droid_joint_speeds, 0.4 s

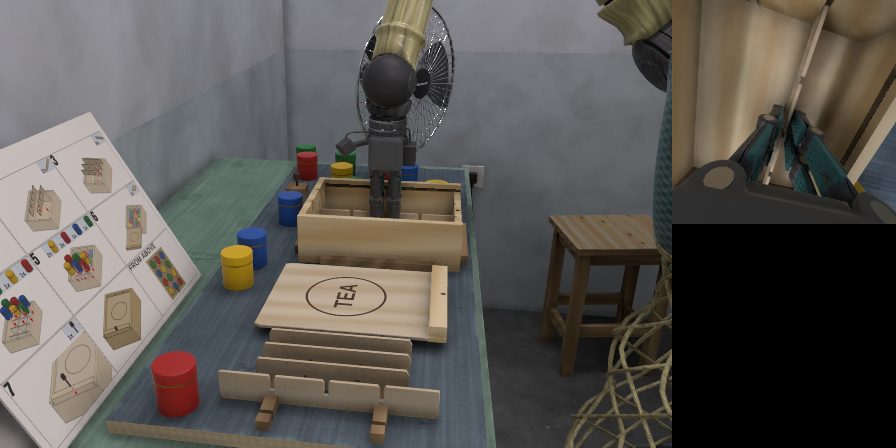R joints 140 21 19 123 -57 -35 72, 609 -190 59, 0 -1 -100, -32 -95 1, 14. Torso joints 596. Base. Camera 857 827 469, -14 -91 -38, -99 16 -1

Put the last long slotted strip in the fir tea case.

[0.03, 0.01, 0.01, 0.00, 0.02, -0.03, -0.02, 0.87, 0.000, 0.000, 0.000, 0.000]
